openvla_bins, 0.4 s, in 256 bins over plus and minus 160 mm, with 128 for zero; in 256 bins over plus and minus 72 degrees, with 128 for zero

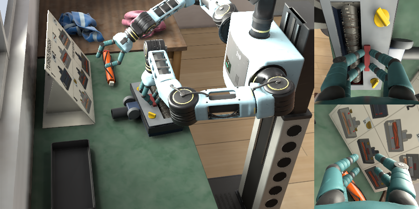R -212 -178 1740, -75 66 7, -66 -74 -13, 35, tips 19 -25 131, 19 26 131, -19 26 131, -19 -26 131. L -17 -23 1665, -3 77 63, -96 16 -24, 7, tips 19 12 130, 19 -11 131, -19 -11 131, -19 13 130. Base. Camera 1905, 4 -77 -63

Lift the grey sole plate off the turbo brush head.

128 128 128 128 128 128 80 128 128 128 128 128 128 128 128 128 128 128 128 129 114 116 128 128 128 1 128 128 128 128 128 128 128 128 128 128 128 128 128 128 128
